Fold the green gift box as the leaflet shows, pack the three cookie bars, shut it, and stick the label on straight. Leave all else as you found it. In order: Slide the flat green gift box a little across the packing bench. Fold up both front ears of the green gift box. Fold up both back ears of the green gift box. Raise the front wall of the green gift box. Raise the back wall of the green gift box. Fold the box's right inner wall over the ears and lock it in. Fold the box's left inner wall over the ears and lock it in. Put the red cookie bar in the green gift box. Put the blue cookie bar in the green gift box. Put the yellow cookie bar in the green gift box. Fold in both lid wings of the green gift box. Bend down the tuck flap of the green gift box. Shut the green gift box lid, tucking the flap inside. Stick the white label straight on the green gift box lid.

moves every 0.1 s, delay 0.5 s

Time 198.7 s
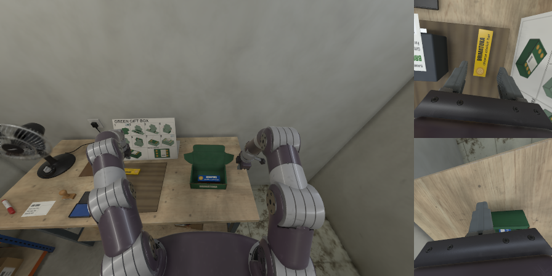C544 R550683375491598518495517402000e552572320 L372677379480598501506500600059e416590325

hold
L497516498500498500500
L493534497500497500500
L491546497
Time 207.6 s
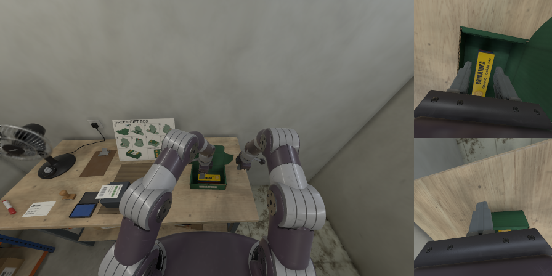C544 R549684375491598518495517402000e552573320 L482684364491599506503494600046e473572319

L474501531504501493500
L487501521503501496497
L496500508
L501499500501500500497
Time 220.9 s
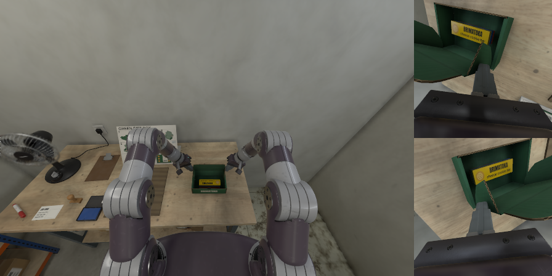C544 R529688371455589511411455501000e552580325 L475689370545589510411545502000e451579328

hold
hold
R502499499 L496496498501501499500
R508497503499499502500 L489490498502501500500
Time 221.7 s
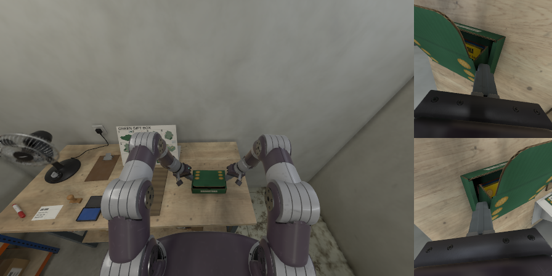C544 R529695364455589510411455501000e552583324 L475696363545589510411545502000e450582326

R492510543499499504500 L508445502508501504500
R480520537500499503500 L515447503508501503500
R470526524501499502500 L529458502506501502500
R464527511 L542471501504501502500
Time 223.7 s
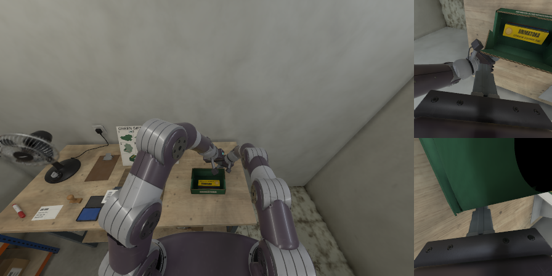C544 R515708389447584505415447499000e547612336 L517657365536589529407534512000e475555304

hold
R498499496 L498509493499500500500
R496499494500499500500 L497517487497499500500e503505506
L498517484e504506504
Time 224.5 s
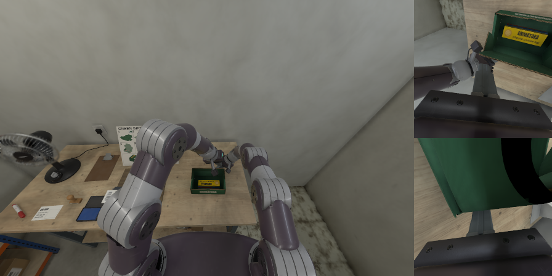C544 R514708388447584504415447498000e546611335 L516662362536589527407534511000e475557305

L499511494
L499514495499500500500
L500516496
L500519496498500500500
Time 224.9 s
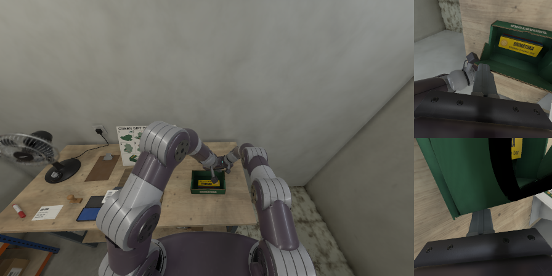C544 R514707388447584504415447498000e546611336 L516665358536589527407534511000e476558305

L500519497497500500500
L500521496497500500500
L500524496497500500500
R499499497 L500526498498500500500
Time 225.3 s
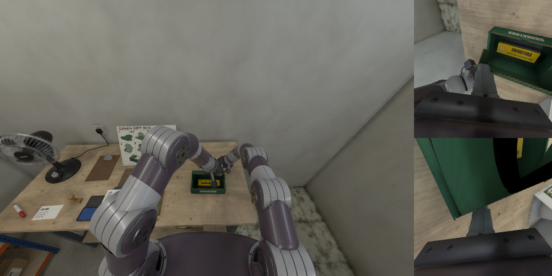C544 R514707389446584505416447497000e546611336 L516671354537589526407535510000e476561305

L499526501498500500500
L499526503
L499524502
L499511489
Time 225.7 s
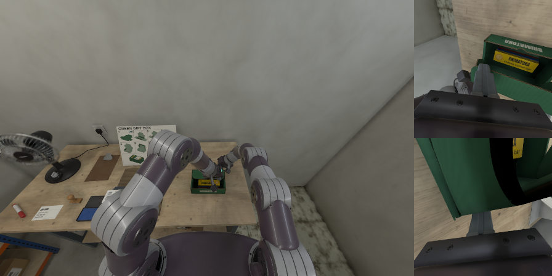C544 R514707388447584505415447498000e546611336 L516680352537591521407536509000e478567307

L499496475501501500500
L499483470503507501500
L498475471505515504510
L497467482508528509507
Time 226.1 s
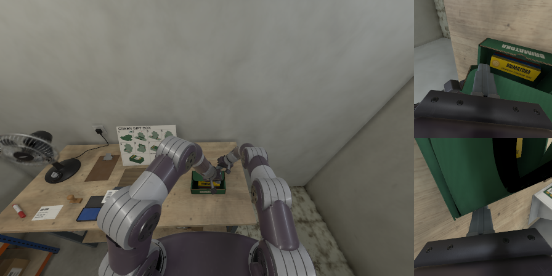C544 R514707388446584505416446497000e546610335 L516689354537591519407536508000e479576311

L496461494511539512504
L496461503513544514500
L494466510513546514534
L493477521513546514500
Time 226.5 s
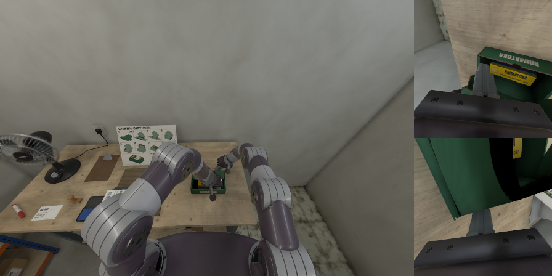C544 R514707388446584504416447498000e546610336 L516684343537591519408533519005e477571302

L491488532514545514527
L491495537514543513500
L492497535512538512500
L494498522507523508500
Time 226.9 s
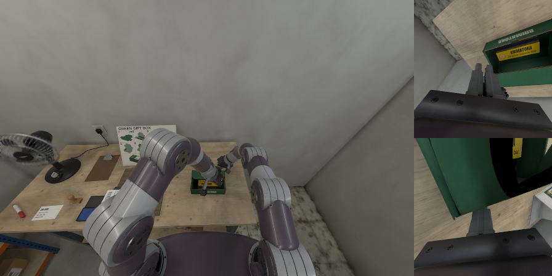C544 R514708388447584504415447498000e546611335 L514667345529594515439506579039e477557300

L497498508503508503500
hold
hold
hold
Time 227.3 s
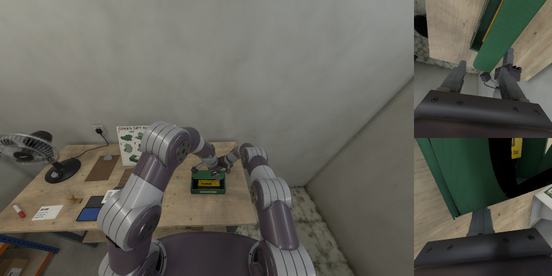C544 R514708388447584504415447498000e546610335 L511666359521596517494484599065e477559306

hold
L499511505
L499521509500499500500
L499526505
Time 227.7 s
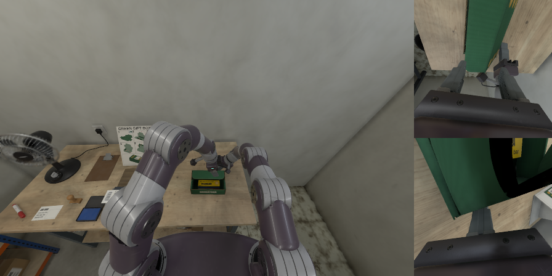C544 R514707388447584504415447498000e546610335 L510665360521596517497483599065e477559307

L499525497501499500500
L500523491
L500522489
L500523492
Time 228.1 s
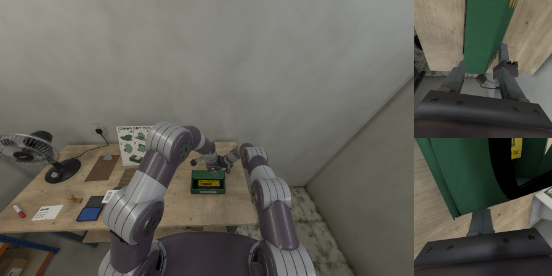C544 R514707388447584504415447498000e546610335 L510671363521596517496484599065e478562310

L499524496
L499524502
L499524509
L500519512499500499500
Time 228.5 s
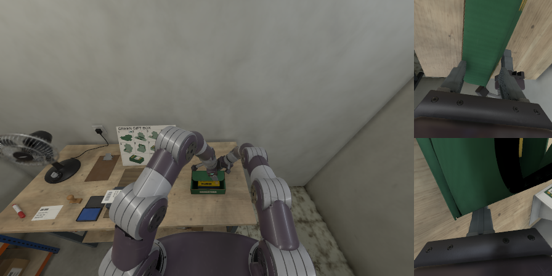C544 R514708388446584505416446498000e546610335 L510680360520596518496483598065e480568313

L500517509
L500515503502500500500
L500514497504499500500
L500509495503499500497
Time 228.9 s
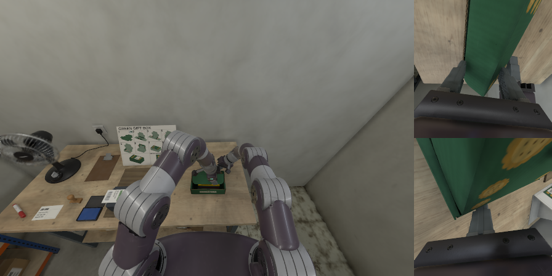C544 R514707388446584505416446498000e546611336 L510690361520596518496483598065e482576317

hold
L499501497499500500496
L499501497499500500490
hold
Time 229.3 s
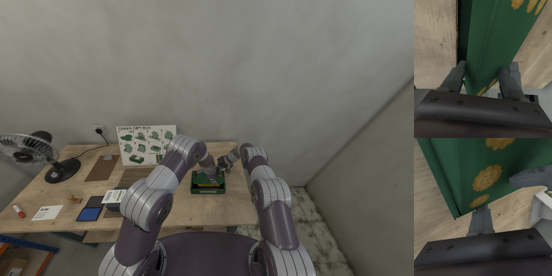C544 R514708388447584504415447498000e546611335 L510697363521596519495481598066e483582319

L499502497499500500508
hold
L499499499500500500500
hold
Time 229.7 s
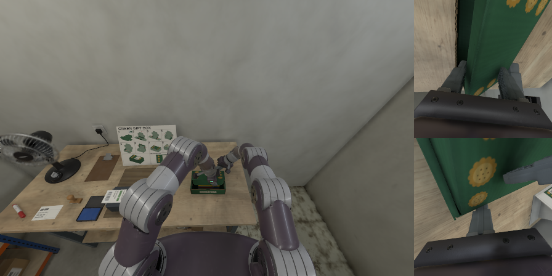C544 R514708388447584504415447498000e546610335 L510697363520596521495479598056e483582318

hold
hold
hold
L499501497499500500500
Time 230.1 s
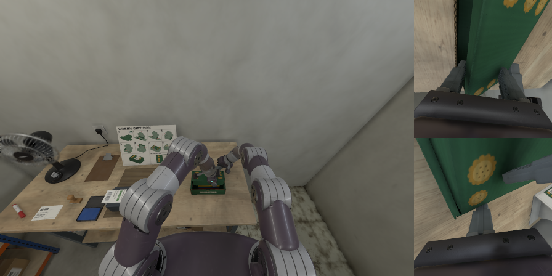C544 R514707388447584504415447498000e546610336 L510698363520596521495479598064e483582319

L499501496498500500500
L499502496
hold
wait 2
L499502496499500500497
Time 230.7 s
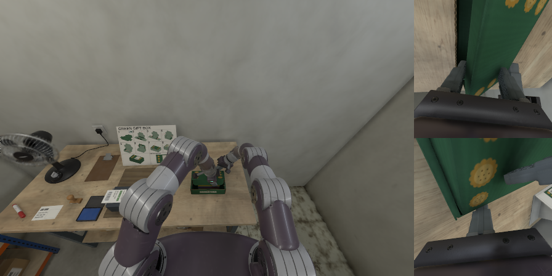C544 R514707388447584504415447498000e546610335 L510697363520596520495480598065e483582319

L499504495499500500496
L499506494499500500508
L499507494498500500500
L499507494496501500509
L499508494494501499510
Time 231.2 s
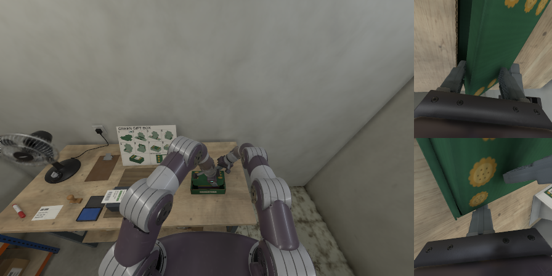C544 R514707388447584504415447498000e546610335 L510698363520596521495480598065e483582319

L499508493492501499500
L499507493492501500500
L499507492491501500505
L500507492491502500500
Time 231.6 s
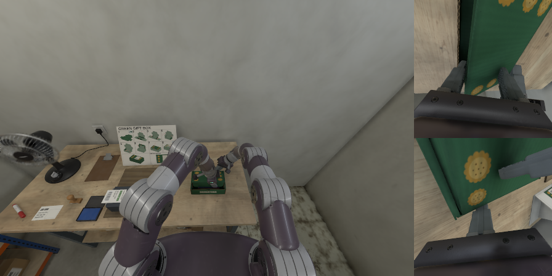C544 R514707388447584504415447498000e546610336 L510700362520596519496481598063e483583319

L500506493492502500500
L499506494494501500500
L499507495495501500500
L499507496
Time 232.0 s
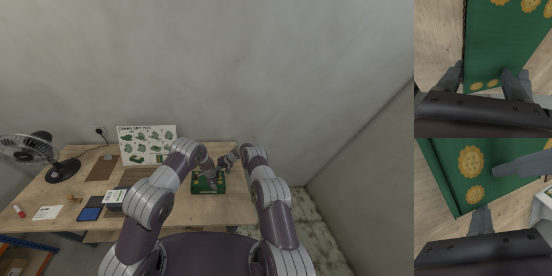C544 R514708388447584504415447498000e546611335 L510702359521598508497493600080e483586321

L499507497
L499508497499500500503
L499499500500500500503
L499499499498500500500
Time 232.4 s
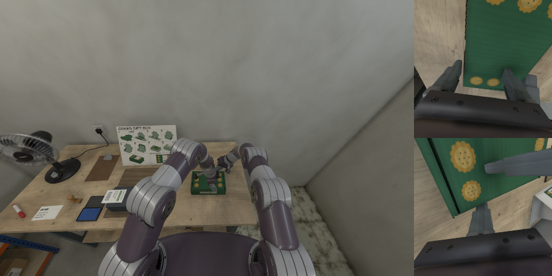C544 R514707388447584504415447498000e546610335 L510704358521598501499499600080e483589323

hold
hold
hold
hold
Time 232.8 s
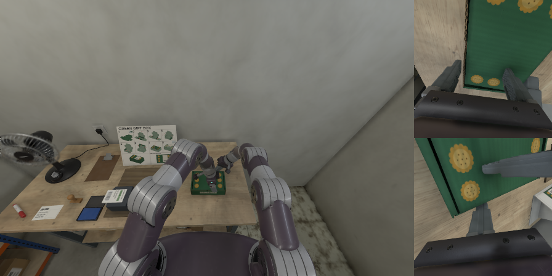C544 R514707388447584504415447498000e546611336 L510705358520598502499498600082e483589324

R500494505500500499500 L498488497
R501486511500500498500 L495476496501499499484
R504474509500500498500 L482472494504499499500
R507464503500499497500 L467476491505499500480
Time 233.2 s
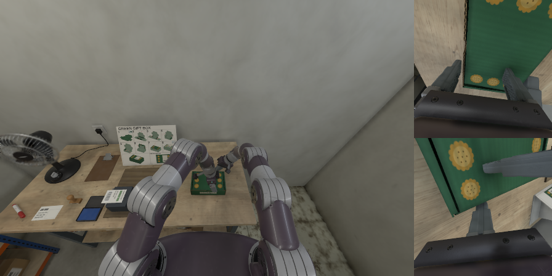C544 R514707388447584504415447498000e546610335 L510704358521598500499500600083e483589323

R510463488499499496500 L457479489505499500500
R512468475499499496500 L453481488505498500486
R513475469499500497500 L454483488505498500500
R512481470499500497500 L460485490504499501500
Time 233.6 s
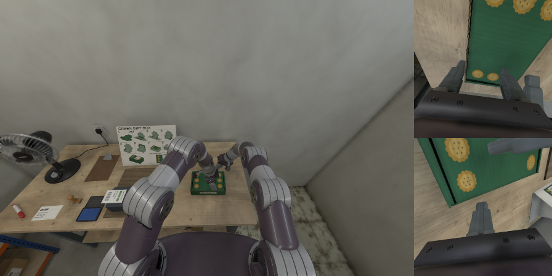C544 R515700391449586504414449498000e546608335 L505696356521598504498497600053e480581320

R507490480 L476491493502500501500
R502497492499499499500 L491497497
hold
hold
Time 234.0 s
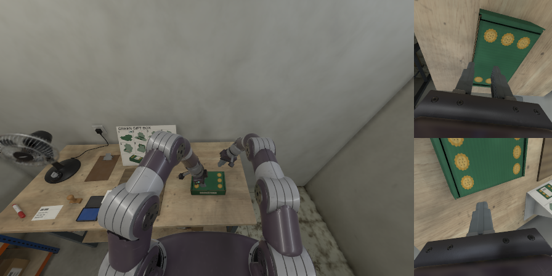C544 R521688382453588503412453498000e548590331 L487688352522597511496489599034e468571314

hold
hold
R500498497
L500499498
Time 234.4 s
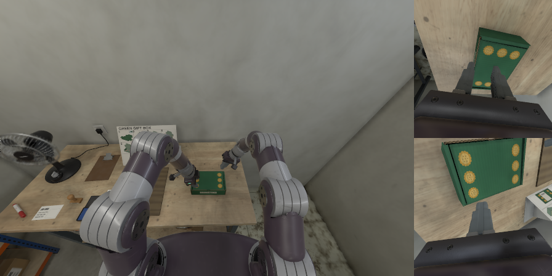C544 R522686379454589503411454498000e548586329 L483687351521597512496488599034e464569312

hold
hold
hold
hold
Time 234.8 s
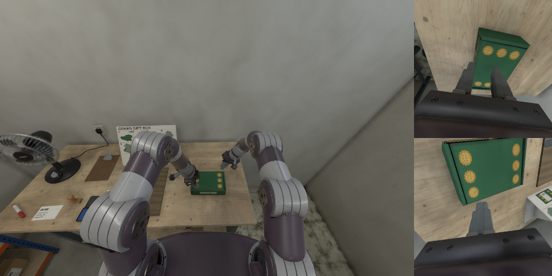C544 R522686379454589502411454498000e548586329 L483687351521597512496488599034e464569311

B500503500
B500513500
B500528500
B500542499
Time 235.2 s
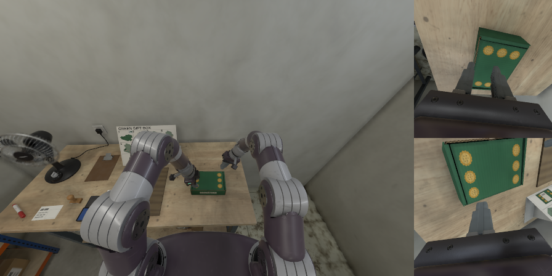C544 R522686379454589502411454498000e548586329 L483687351521597512496488599034e464569311

B500552499
B500559500
B500562500
B500560499
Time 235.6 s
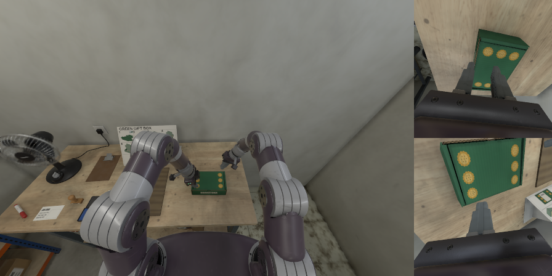C544 R520686379454589502411454498000e547586329 L481687351520597512496488599034e462569311

B500554499
B500545500
B500533500
B500519500
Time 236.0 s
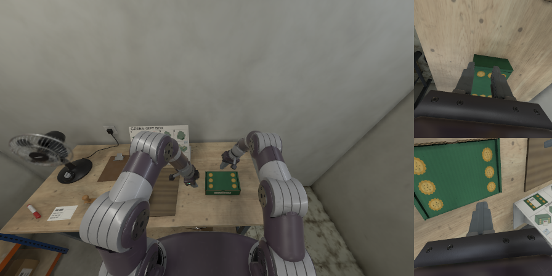C544 R522686379454589502411455498000e552586329 L483687351521597512496488599034e468569311

hold
hold
hold
hold
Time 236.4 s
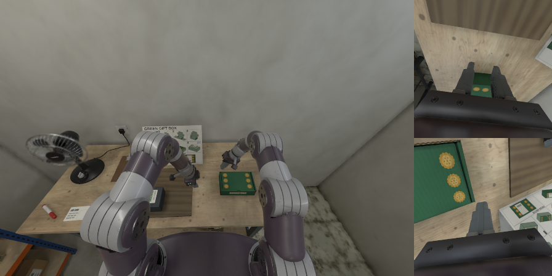C544 R523686379455589502411455498000e550586329 L484687351521597512496488599034e466569311

hold
hold
hold
hold
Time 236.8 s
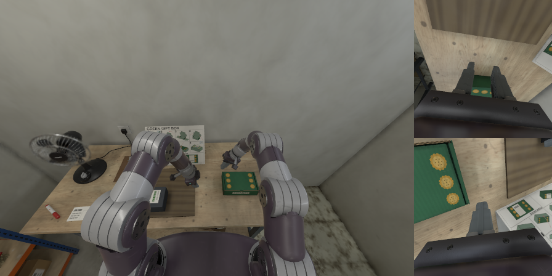C544 R522686379454589502411454498000e547586329 L483687351521597512496488599034e463569311

hold
L500499499
L495500501501500501500
L487501504502501503500
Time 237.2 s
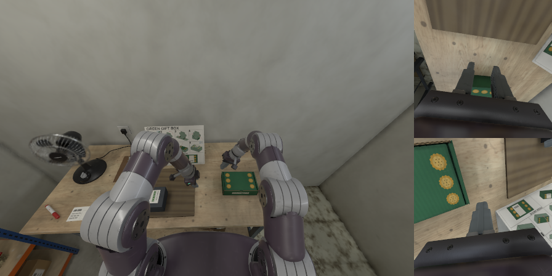C544 R522686379454589502411454498000e549586329 L483687351521597512496488599034e465569311

L478502507503503505500
L470502511505504507500
L462502514507505510500
L455501517508506511500
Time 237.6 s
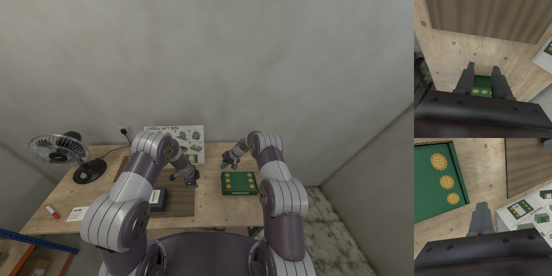C544 R522686379454589502411454498000e548586329 L481687351520597513496487599034e463569311

L450500520510507512500e482502507
L447499522511508512500e479503506
L446497523513510512500e476503506
L447495522514513511500e473503506
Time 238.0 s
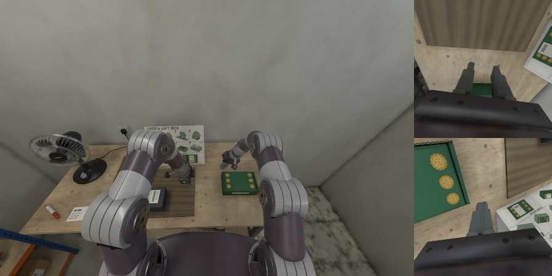C544 R522686379454589502411454498000e548586329 L470688356512598518503481598034e460569314

L449495520514515509500
L454494517513516506500
L461492513513517504500
L470492507512518502500
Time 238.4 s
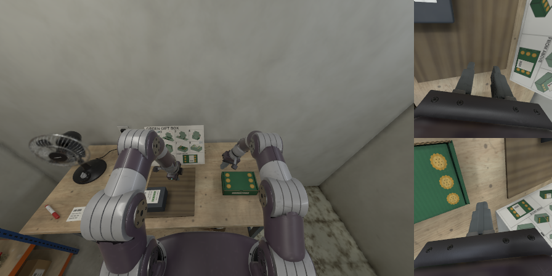C544 R522686379454589502411454498000e548586329 L447687367498594535522466592034e451570315

L479494499511519499500
L486495491509520496500
L493496483506520493500
L498497476504520491500
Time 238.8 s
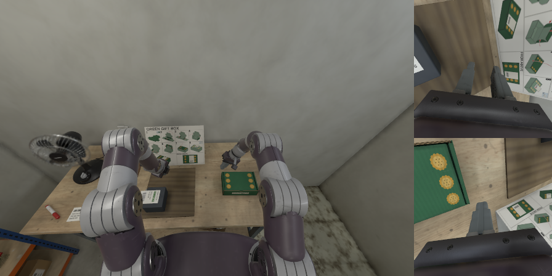C544 R522687379454589502411454498000e548586329 L431686373501587550543455578034e438571317

L502498469502519490500
L504497464500518490500
L505497461499517490500
L505497461498515490500
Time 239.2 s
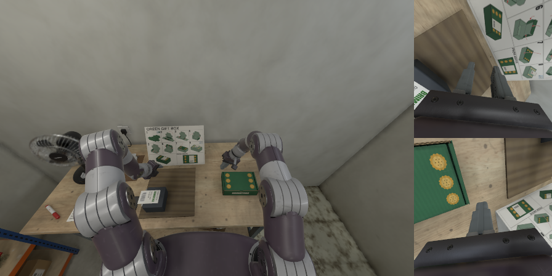C544 R522687379454589502411454498000e549586329 L424684371521579558560443556034e424573315

L506496462497513491500
L505496466496511492500
L504497472496509493500
L503498479497507495500
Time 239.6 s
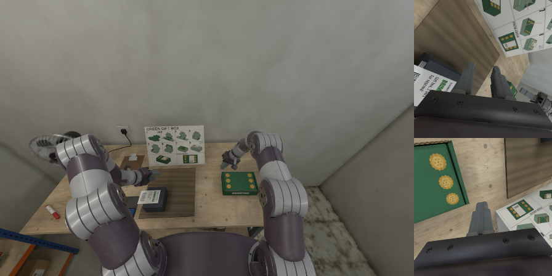C544 R522687379454589502411454498000e549586329 L426682355550572548563432537034e412574310

L502498486499505497500
hold
L502499498
hold
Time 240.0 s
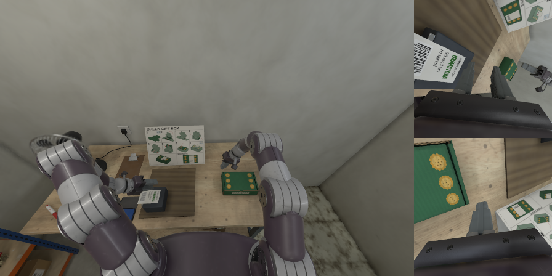C544 R522687379454589502411454498000e549586329 L427681342564568537560426532034e406575306

hold
hold
hold
hold
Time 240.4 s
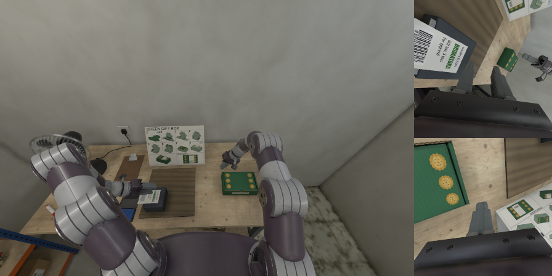C544 R522687379454589502411454498000e549586329 L428681339566567534559425530034e404576305

L502499500
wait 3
L486499499500505500503
L470499498500511500507
L460500496499514500500
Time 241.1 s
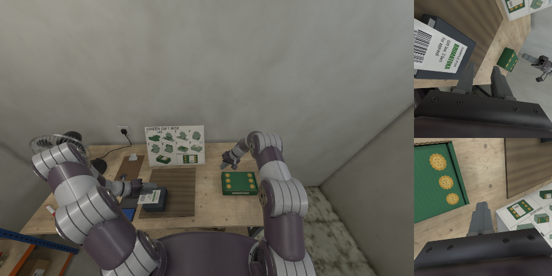C544 R522687379454589502411454498000e549586329 L428681339566567534559425530034e404576305

L456500496499516500500
L454499496499517501500
L455500496500517501500
L457507497500517500500
L462515497500516500500
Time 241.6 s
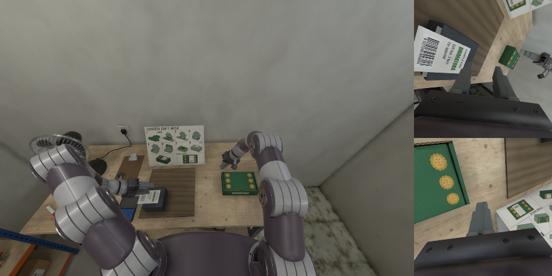C544 R522687379454589502411454498000e548586329 L419681339569567527562425524041e399580305

L475524498500510500500
L489529498
L498520498
hold
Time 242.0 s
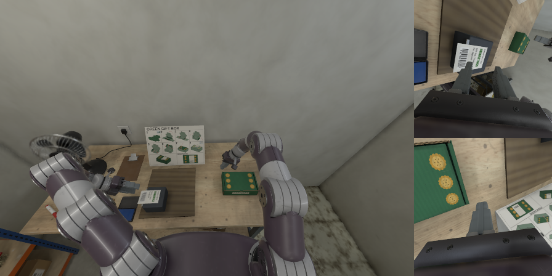C544 R522687379454589502411454498000e549586329 L400681338574567509566426509041e392592306

hold
hold
L509508498500499501500
L516517497500498501500
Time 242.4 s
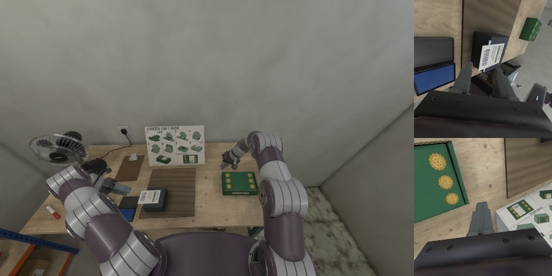C544 R523687379454589502411454498000e549586329 L391692337575566500566425501041e389607307

L521518496500498500500
L522514496500498500500
L522508497
L521502499
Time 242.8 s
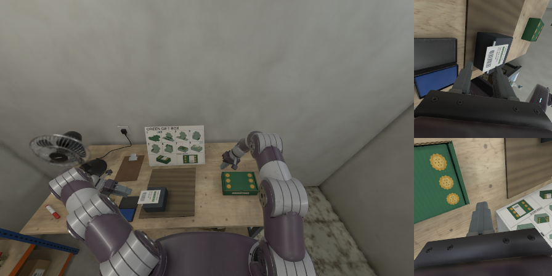C544 R522687379454589502411454498000e549586329 L391693337574567501567426501041e389607307

L521500500
L519499500500500500490
L512497499
L504494499500500500480
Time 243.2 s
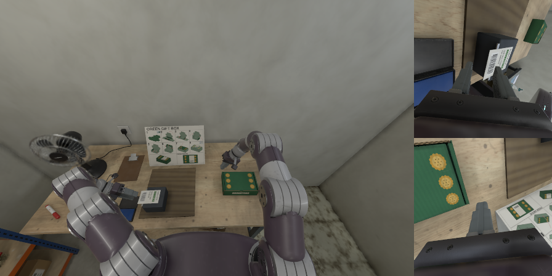C544 R522687379454589502411454498000e549586329 L399700336574567502567426503041e391606308

L500493499
L501494499500500500490
L501494499
L502495499501500500490
